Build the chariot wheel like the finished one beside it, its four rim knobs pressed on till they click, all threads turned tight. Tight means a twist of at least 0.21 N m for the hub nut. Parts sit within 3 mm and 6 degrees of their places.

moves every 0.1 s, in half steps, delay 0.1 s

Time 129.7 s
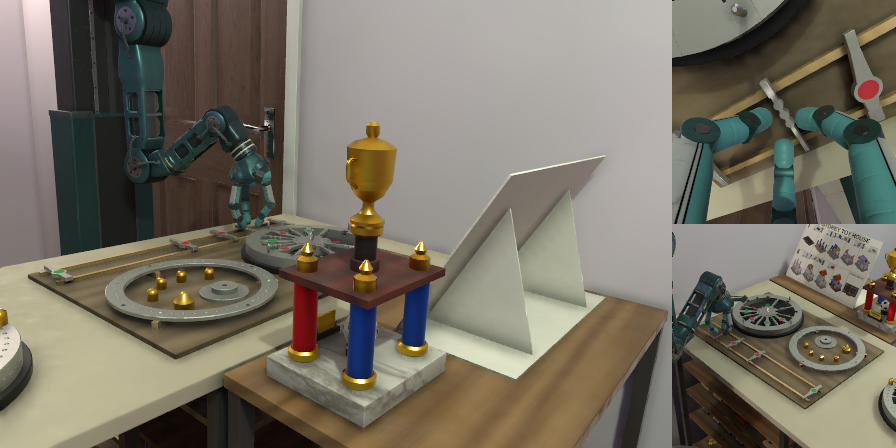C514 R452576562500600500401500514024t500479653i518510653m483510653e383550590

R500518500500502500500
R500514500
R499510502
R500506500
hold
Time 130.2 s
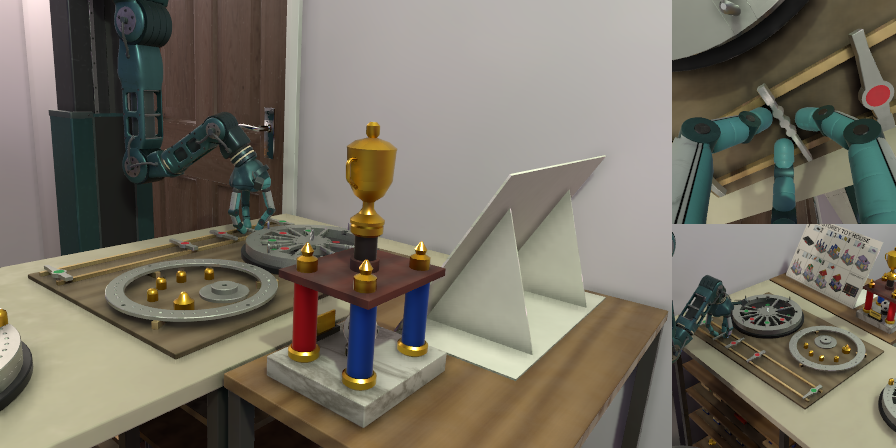C514 R452580562500600500401500515024t500479653i518510653m483510653e381550591

R500500500
hold
Rt500504500i496498500m503498500
Rt500506500i494497500m505497500
Rt500506499i494497499
Rt500506499i494497499m505497499
Rt500506500i494497500m505497500
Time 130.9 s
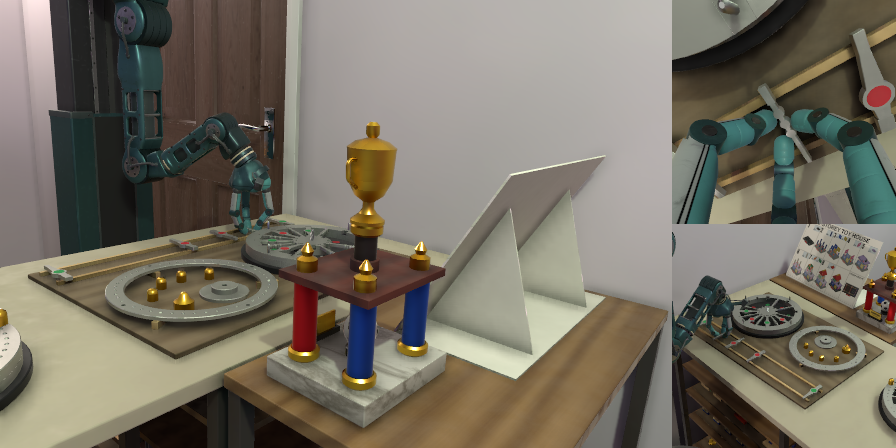C514 R452580562500600500401500515016t500484653i514508653m486508653e381550591

Ri499499499m505497500
Rt500499500m503498500
Rt500503498i494497497m504498497
R500498500i493496497
R501480498500498500500m502499498
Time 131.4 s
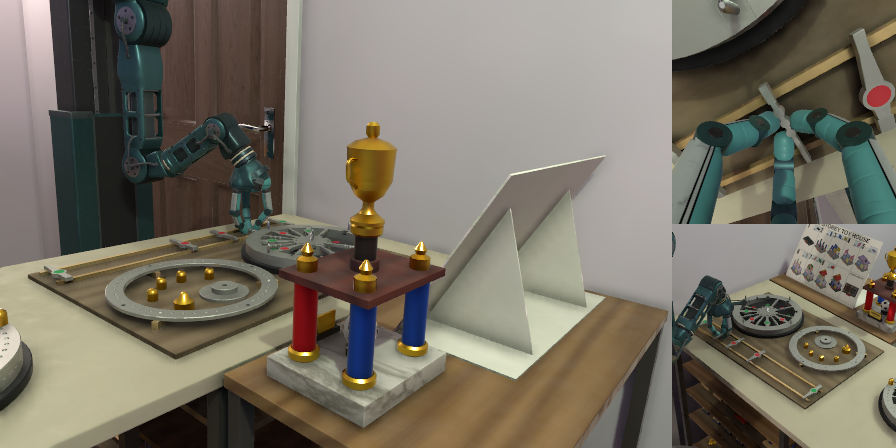C514 R452580562500600500401500515010t500487653i513507653m490506653e381550591

R507458495500494500500
R530442486500482500500
R553438475500468500500
R580448462500450500500
R599462451500438500500
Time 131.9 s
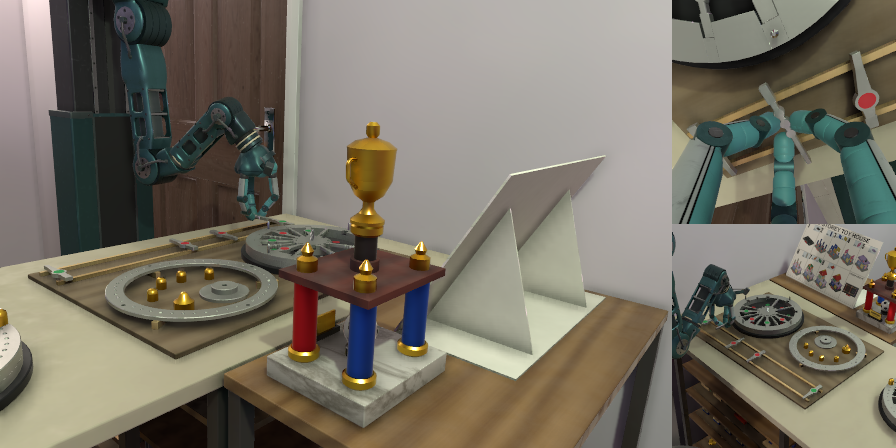C514 R458569559501600500400501502009t500488653i512507653m489506653e392549585

R608480445500432500500
R611492444500430500500
R610498446500430500500
R607500447501430498500
R599502451501436498500
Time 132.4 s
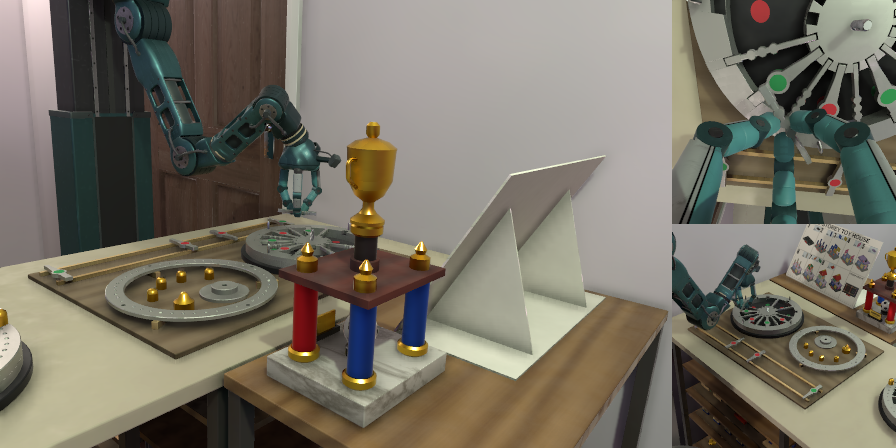C514 R485564546499600500416499445009t500488653i512507653m489506653e421538566

R588504455499444497500
R573514463498454499500
R556528472498464499500
R534538486500478500500
R512538495
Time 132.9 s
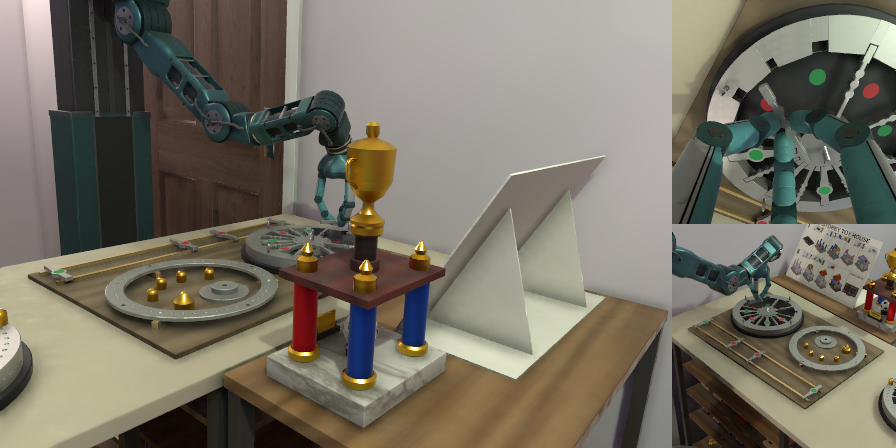C514 R506567535499600500450500413009t500488653i512507653m489506653e442516554

R500526500
R498510499499500497500
hold
hold
R500502500499502497500i495496498m503500499
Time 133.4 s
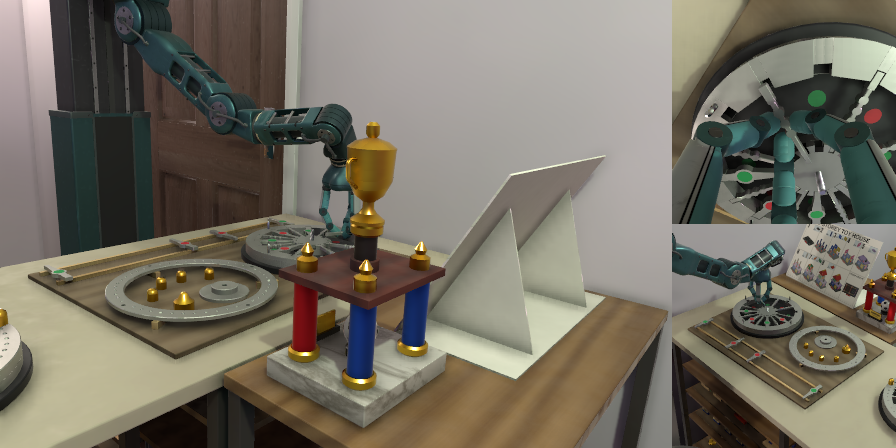C514 R508572534500600500454500411009t500488653i512507653m489506653e443513553

R499504502496504494500i495496498m503500499
R499506502498504495500i495496498m503500499
R499506502499502497500i494496497m503500499
R500506500i494496497m503500499
R500508500i494496497m503500499
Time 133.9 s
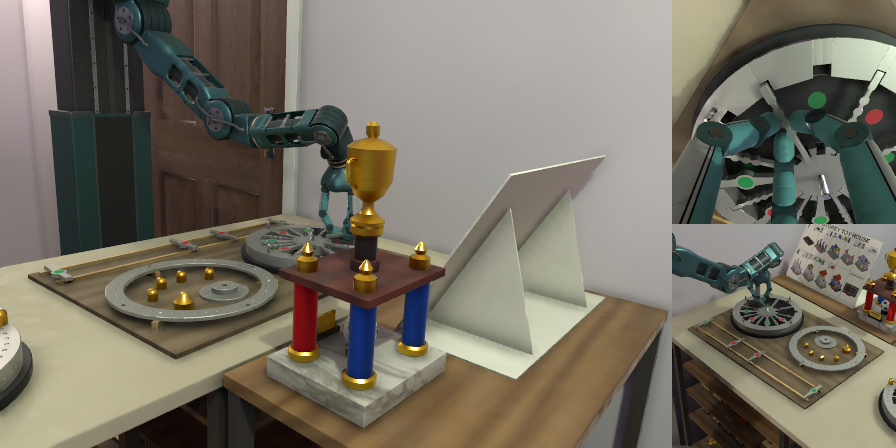C514 R508573534504600499452501412009t500488653i512507654m489506653e441517554

R500508500m503500499
R500508500m503500499
R498506499i494496497m503500499
Ri494496497m503500499
Ri494496497m503500499
